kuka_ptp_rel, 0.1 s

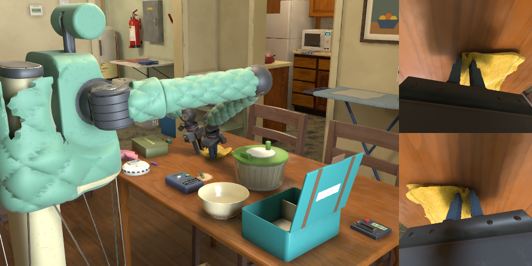R joints 96 16 -122 94 -98 46 162, 799 90 20, 21 19 -96, -96 -16 -24, 18. L joints 75 48 -94 104 68 -63 -33, 796 192 20, 24 -16 -96, 97 -4 25, 17. Torso joints 649. Base. Camera -517 -1374 720, 62 74 -28, 76 -64 -1

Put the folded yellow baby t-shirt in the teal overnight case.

R: PTP_REL {A1 -0.10, A2 -0.08, A3 0.07, A4 -0.25, A5 0.28, A6 0.06, A7 -0.30}
R: GRIP(15.0)
L: PTP_REL {A1 0.00, A2 -0.09, A3 0.03, A4 -0.20, A5 0.08, A6 0.03, A7 -0.14}
L: GRIP(11.5)
